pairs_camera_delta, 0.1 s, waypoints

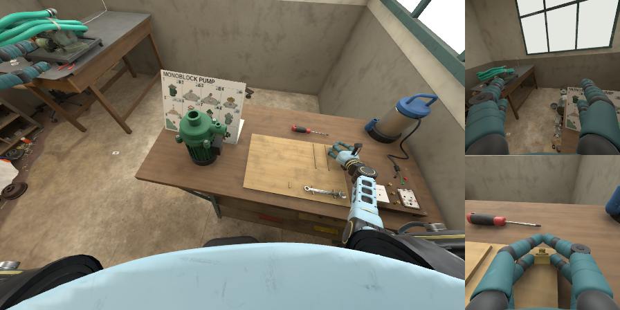R 530 -42 783, 8 -58 81, 100 7 -5, 0, tips 19 -6 130, 19 7 130, -19 20 131, -19 -21 131. L -457 -193 296, -12 -80 59, 98 -2 18, 112, tips 19 66 131, 19 -66 131, -19 -66 131, -19 66 131. Base. Camera 674, 0 -54 -84

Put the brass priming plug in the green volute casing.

R: position x=+0 y=-9 z=-14 rotation rx=+0.0 ry=+0.0 rz=-0.1 thumb thumb_x=+0 thumb_y=+3 thumb_z=-1 index index_x=+0 index_y=-3 index_z=-1 middle middle_x=+0 middle_y=-5 middle_z=-2 ring ring_x=+0 ring_y=+6 ring_z=-2 | L: position x=+0 y=+0 z=+1 index index_x=+0 index_y=+0 index_z=+0 middle middle_x=+0 middle_y=+0 middle_z=+0 | base forward=+0 left=+0 turn_left=+0.0
